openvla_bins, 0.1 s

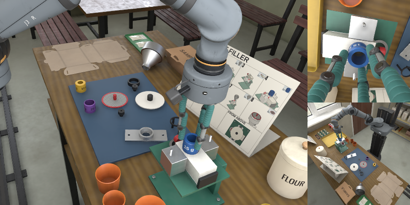R 97 84 699, -8 79 61, -98 -17 10, 40. Base. Camera 710, 7 -80 -60

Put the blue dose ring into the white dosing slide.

128 129 129 128 128 128 60 128 128 128
